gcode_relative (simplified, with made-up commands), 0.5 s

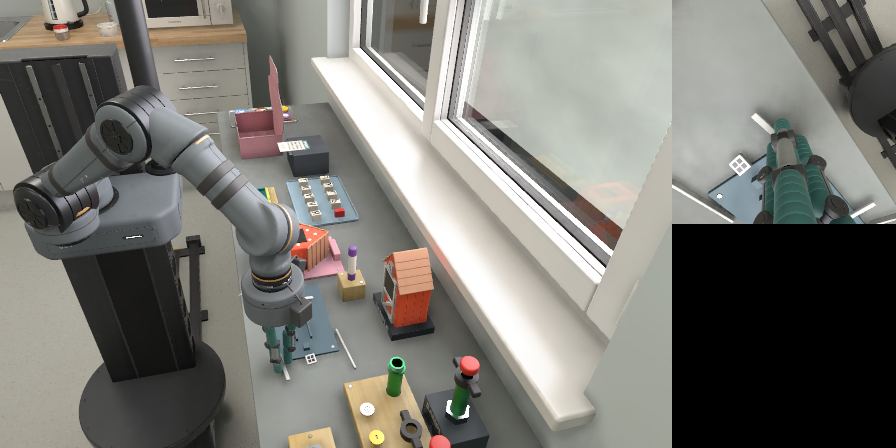R 459 363 839, 0 0 -100, 12 -99 0, 14. Camera 1037 318 1557, -79 20 -58, 24 97 1

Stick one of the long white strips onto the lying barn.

G91 G1 X-17.6 Y4.9 Z19.6 A0.4 B-2.0 C5.5 S11.7
